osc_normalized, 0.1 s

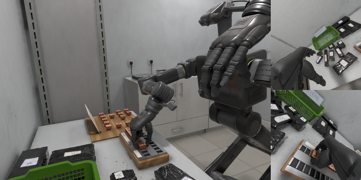R 560 77 55, 0 0 -100, 100 -2 0, 15, tips 15 25 124, 15 67 126, 7 45 63, -10 43 56, -22 42 51. L 497 398 336, 0 0 -100, -100 0 0, 96, tips 15 12 123, 21 -106 124, 4 -106 125, -13 -107 122, -28 -104 102. Base. Camera 808 664 415, -36 -91 -21, -92 38 -5

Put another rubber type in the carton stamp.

[0.002, -0.001, 0.007, 0.000, 0.000, 0.000, 0.60, 0.000, -0.019, 0.000, 0.000, 0.018, 0.000, 0.000, 0.000, 0.006, 0.000, 0.000, 0.000, 0.000, 0.000, 0.000, 0.000, 0.000, 0.000, 0.000, 0.000, 0.000, -1.00, 0.000, 0.000, 0.000, 0.000, 0.000, 0.000, 0.000, 0.000, 0.000, 0.000, 0.000, 0.000, 0.000, 0.000, 0.000, 0.000, 0.000, 0.000]
